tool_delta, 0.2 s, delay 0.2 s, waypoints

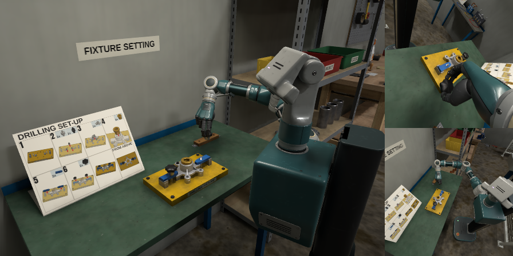R 72 543 1135, -1 100 0, -30 0 -95, 36, tips 15 21 124, 23 71 125, 6 72 125, -10 43 56, -22 42 51. Base. Camera 678, 0 42 91, 100 0 0

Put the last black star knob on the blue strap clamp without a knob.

R501536498499501470486t502519495i499491498m500491497r500499500l501499501
